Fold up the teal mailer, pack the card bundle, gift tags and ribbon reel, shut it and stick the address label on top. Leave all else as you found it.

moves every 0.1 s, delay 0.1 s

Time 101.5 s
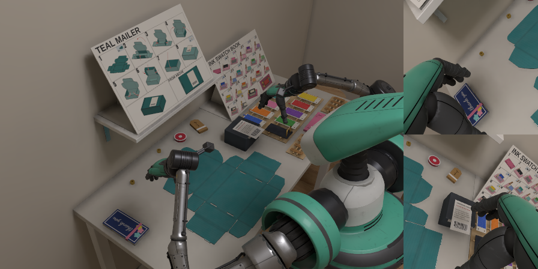C540 R564711529500600501437499578096t515488623i521606624m504606625r487607622l472604602e655697531 L475723452500600499563499422096t515512623i521394624m504394625r488393622l472396602e490722363

hold
B499496506
B496487520
B492474538
B490465552
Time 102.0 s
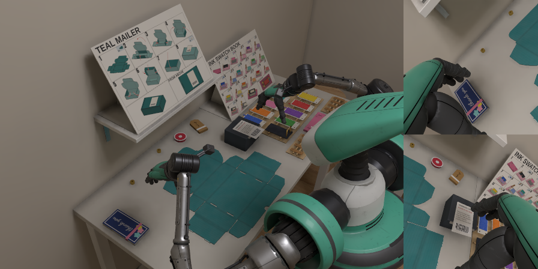C540 R561712528500600501433500574096t515488623i521606624m504606625r487607622l472604602e654697535 L477724446501600499567499426096t515512623i521394624m504394625r488393622l472396602e498722358

B489460559
B489462557
B491468547
B494480531
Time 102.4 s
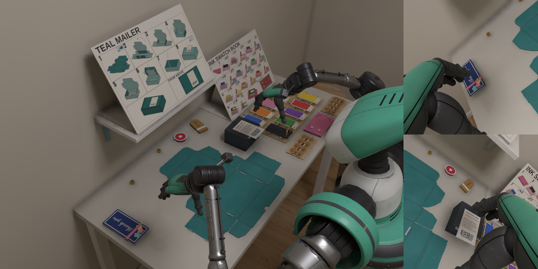C540 R560711527499600500422499563096t515488623i521606624m504606625r487607622l472604602e648697548 L489723433500600499578500437096t515512623i521394624m504394625r488393622l472396602e522722349

hold
hold
hold
hold
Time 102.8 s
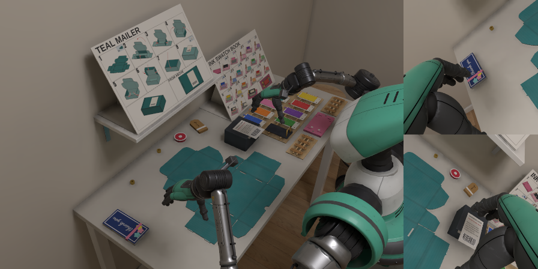C540 R558711526500600501421499561096t515488623i521606624m504606625r487607622l472604602e647697550 L489723430500600499579499439096t515512623i521394624m504394625r488393622l472396602e526722347

hold
hold
hold
hold
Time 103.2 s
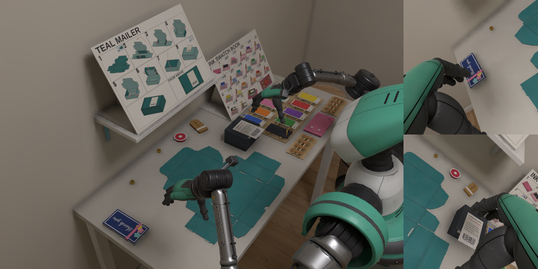C540 R559711527499600501421499561096t515488623i521606624m504606625r487607622l472604602e647697550 L490723431500600499579500439096t515512623i521394624m504394625r488393622l472396602e526722348

hold
R500501500e502498499 L500501500e502498498
Re504494498 Le505494497
Re507490497 Le508490495
